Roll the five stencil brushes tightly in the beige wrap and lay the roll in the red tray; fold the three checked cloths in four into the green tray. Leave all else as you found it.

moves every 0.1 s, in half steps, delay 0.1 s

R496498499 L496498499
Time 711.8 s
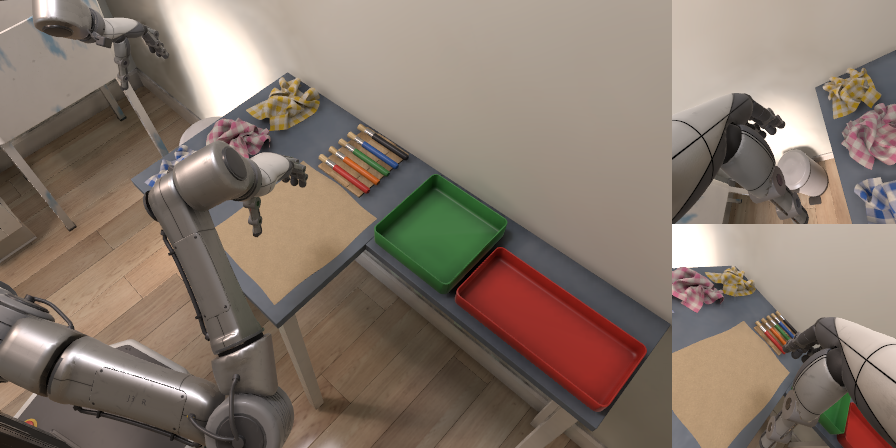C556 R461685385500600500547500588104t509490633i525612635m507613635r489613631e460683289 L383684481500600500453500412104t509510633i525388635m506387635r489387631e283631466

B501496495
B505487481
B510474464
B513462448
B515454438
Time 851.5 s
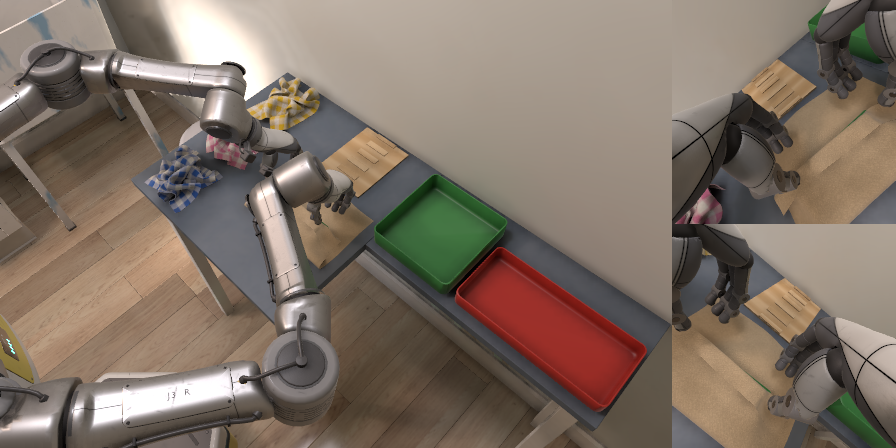C556 R480726409486599495557513581037t514525634i525577635m506577636r489578631e477673300 L457726433494599486417487446035t514475634i525424635m507423635r489423631e355657447

R495494496503500497500t499493500i500506500m500506500r500506500 L493494495503500497500t499506500i500494500m500494500r500494500
Rt498490500i500509500m500509500r500509500 Lt498509500i500491500m500491500r500491500
Rt498490500i500510500m500510500r500509500 Lt498511500i500489500m500489500r500490500
hold
Lr500496500
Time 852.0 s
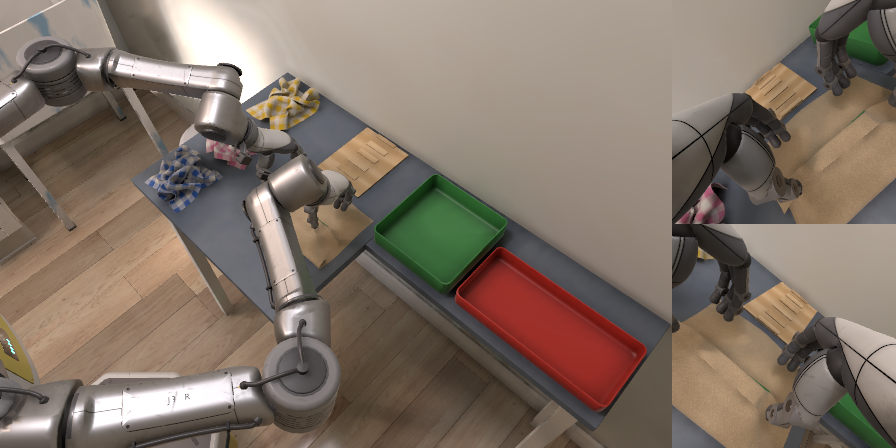C556 R480726408487599496557511581061t512513634i525589635m507589636r489589631e477674299 L457726432495599487417489446060t512487634i525411636m507411635r489411631e354657448

Ri500501500
R496500499503502499500r500501500 L498498499500498496500r500499500
R494502500507504498500 L497502497500494494500
R490506498511508498500 L495506496502490488500
R487512500517514496500 L494512493504486482500
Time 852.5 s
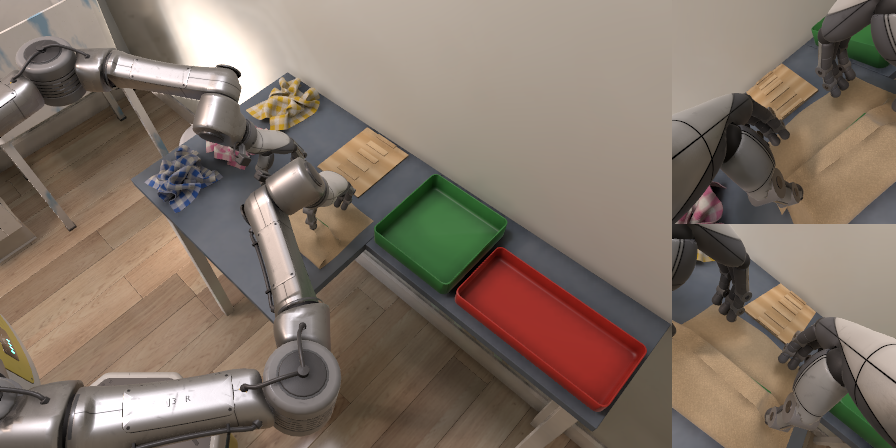C556 R479727409488599503561505579062t512512634i525590635m507590636r489590631e477676298 L457727432502599488419495441061t512488634i525410636m507410635r489410631e353657448

R485518499521518495500 L493516491506484479500
R483520500524520494500 L493518489506482477500
R485520501524518494500 L495518490506482479500
R486518503519514494500 L496518492505484481500
R492516504514510497500 L497516497503490486500
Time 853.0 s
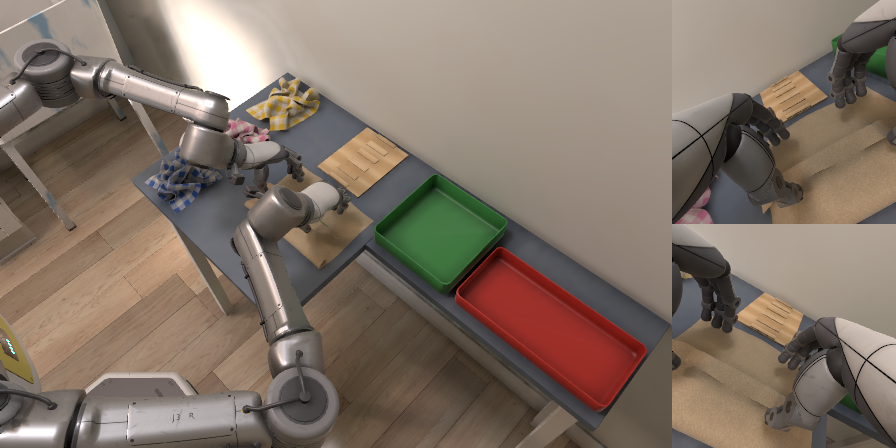C556 R476732410495597522572488568062t512512634i525590635m507590636r489590631e474688293 L457732430522597494429512430062t512488634i525410636m507410635r489410631e350660450

R499512504 L499512502501494492500
R504508506 L504506506
R505504508 L508504507
R508500512 L509500510
R510498512 L509500510
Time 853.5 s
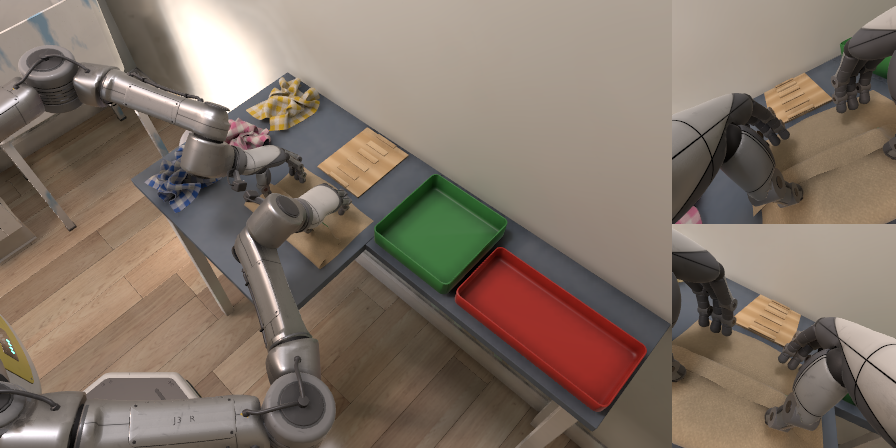C556 R478733413495597524573487567062t512512634i525590635m507590636r489590631e473691294 L459733432524597495431514429062t512488634i525410636m507410635r489410631e351663449

R511498511 L509498510
R511498511 L511498511
R511498511e499494515 L510496512
R510496512e501490515 L510498512
R510496512 L510498512
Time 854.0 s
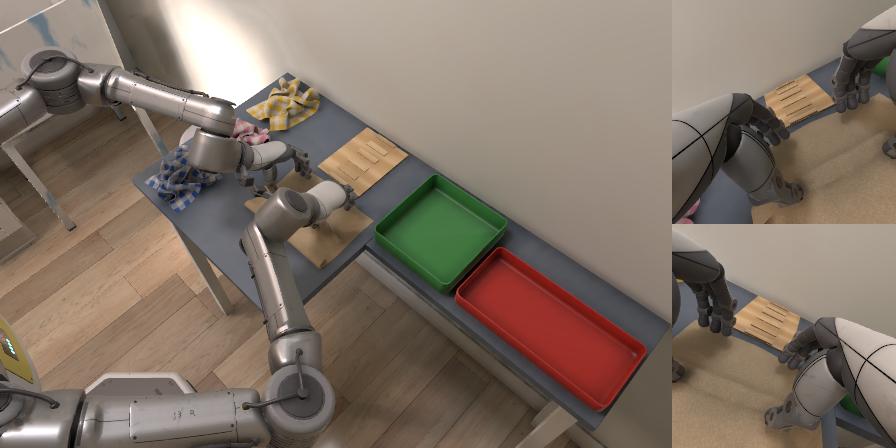C556 R481733415495597524573487567062t512512634i525590635m507590636r489590631e473690296 L462733435524597495431513429062t512488634i525410636m507410635r489410631e352663448

R510498512 L510498512
R510500512 L510498512
R511500511 L510500512
R511500511 L511500511
R511500511 L511502511
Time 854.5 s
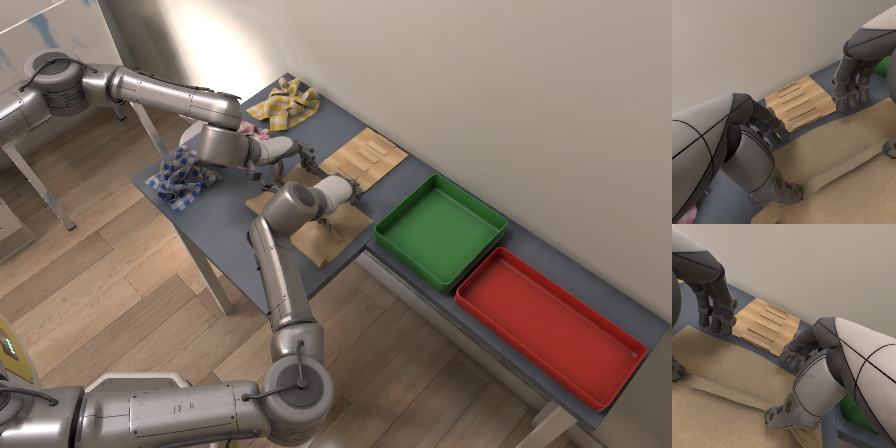C556 R484734418495597524573487567062t512512634i525590635m507590636r489590631e473689299 L465734438524597495431513429062t512488634i525410636m507410635r489410631e354663447

R510502512 L511502511
R511504511 L508504512
R509504510 L509504510
R507504509 L507504509
R505502508 L505502508
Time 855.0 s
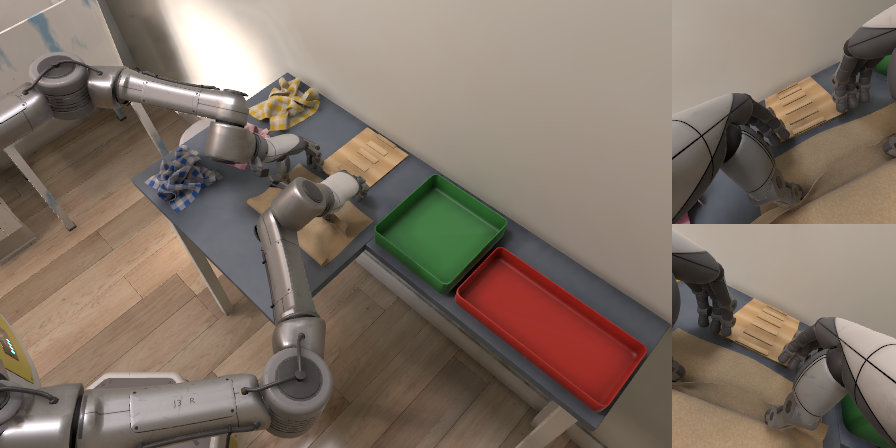C556 R487735421495597524573487567062t512512634i525590635m507590636r489590631e472690302 L468735441524597495431513429062t512488634i525410636m507410635r489410631e356665446

R504502506 L504502508
R501500503
hold
R498498499
hold
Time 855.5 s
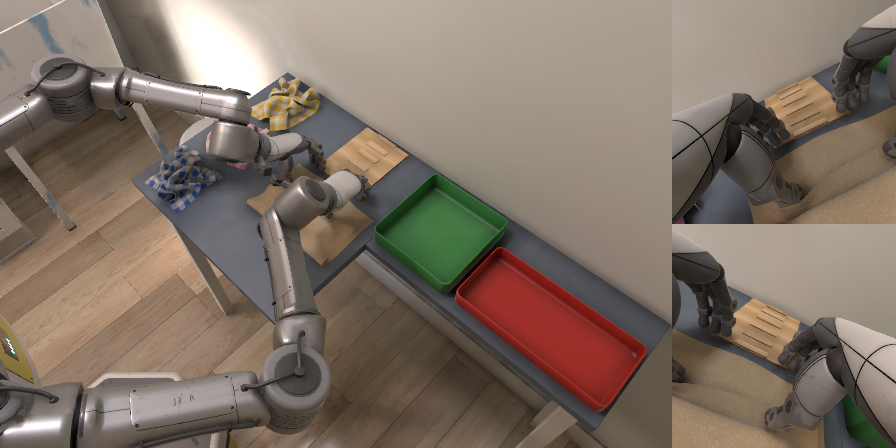C556 R488736422495597524573487567062t512512634i525590635m507590636r489590631e472690303 L469736442524597495431513429062t512488634i525410636m507410635r489410631e357665445

L498498499
hold
R498494499 L498494499
R500488500t500498500i500502500m500502500r500502500 L498488499t500502500i500498500m500498500r500498500
R500482500 L500482500
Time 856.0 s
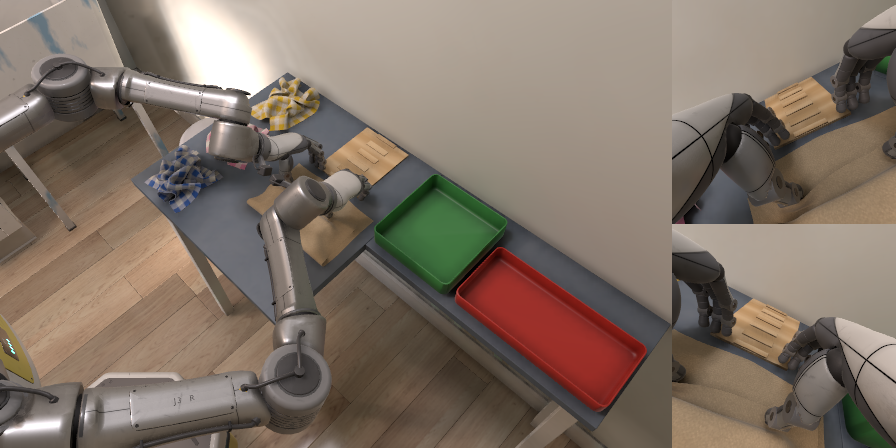C556 R488735422495597524573487567062t512512634i525590635m507590636r489591631e472689303 L469735442524597495431514429062t512488634i525410636m507410635r489409631e357665445

R498478499 L500478500
R494476498t500497500i500502500m500502500r500502500 L494478498t500503500i500498500m500497500r500497500
R492478493 L490478492499500502500i500498500
R487482489499500502500t499496500i500504500m500504500r500504500 L485480488t499504500i500496500m500496500r500496500
R485484484t500498500i500502500m500502500r500502500 L485484484499502502500t500502500i500498500m500498500r500498500
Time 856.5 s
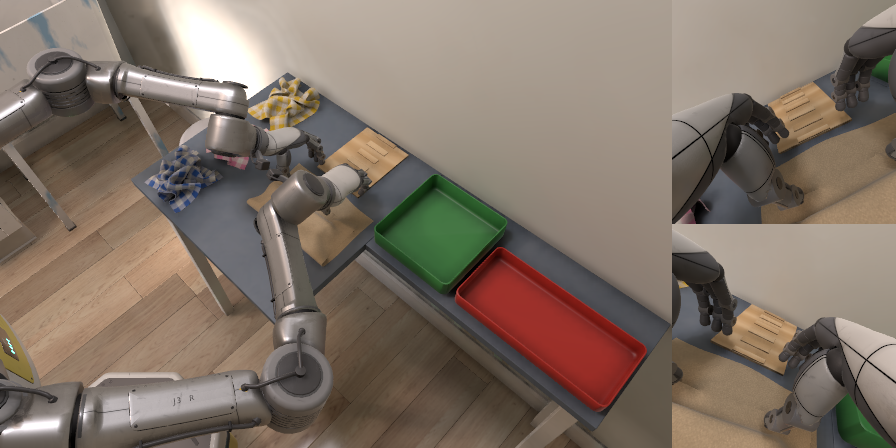C556 R487730421495597524573487567069t512508634i525593635m507593636r489594631e473687302 L468730441523597495431513429070t512492634i525406636m507406635r489405631e356661446

R481486482497500503500t499496500i500505500m500505500r500505500 L481486482497502501500t499505499i500495500m500495500r500495500
R481486482t500498500i500502500m500502500r500502500e507486494 L481488482t500503499i500497500m500497500r500497500
R481486482497500501500t499495500i500505500m500505500r500505500 L479488482497500503500t499506500i500494500m500495500r500495500
R478490479497500501500t500497500i500502500m500502500r500502500 L478490479t500502500i500498500m500499500r500499500
R472496477497498503500t499495500i500505500m500505500r500505500 L475494476t499504500i500496500m499496500r500496500
